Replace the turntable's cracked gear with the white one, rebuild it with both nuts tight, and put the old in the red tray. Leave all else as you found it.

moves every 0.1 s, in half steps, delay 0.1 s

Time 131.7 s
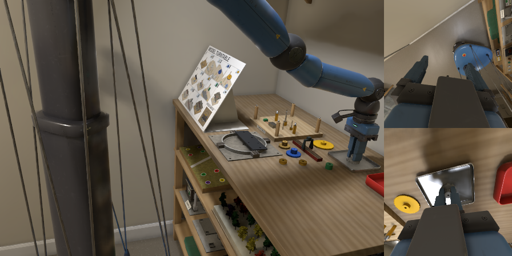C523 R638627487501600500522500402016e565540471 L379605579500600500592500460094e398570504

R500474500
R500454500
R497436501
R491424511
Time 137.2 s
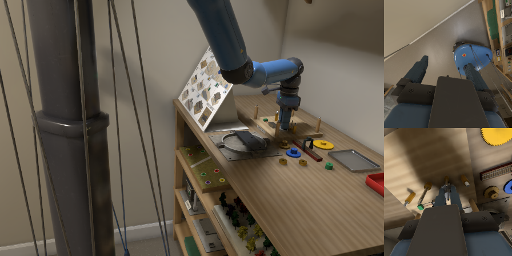C523 R593624543500600500512500401016e534556489 L379605578500600500592500460094e398570504

hold
R500500500
hold
R500492500
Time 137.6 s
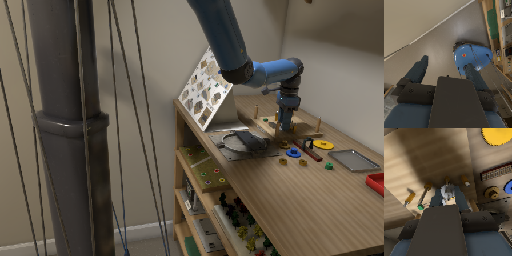C523 R593624543500600500512500401033e534556489 L379605579500600500592500460094e398570504

R500482500
R500464500
R498444499
R500434500
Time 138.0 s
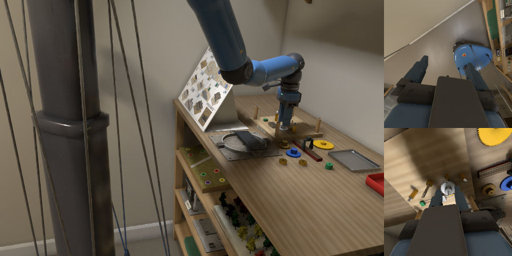C523 R593618543500600500512500401033e534556489 L379605579500600500592500460094e398570504

R500434500
R500444488
R498458470500496500500
R499472457499472502500
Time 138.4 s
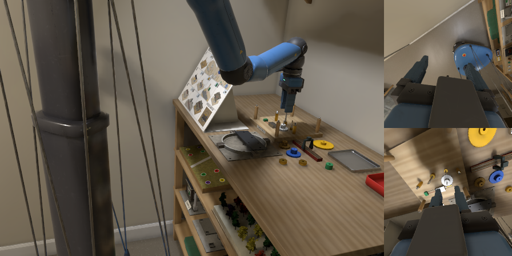C523 R593605541501600500512500401033e534556488 L379605579500600500592500460094e398570504

R499484450499440502500
R498492444500420500500
R498498437500414500500
R496498431500412500500
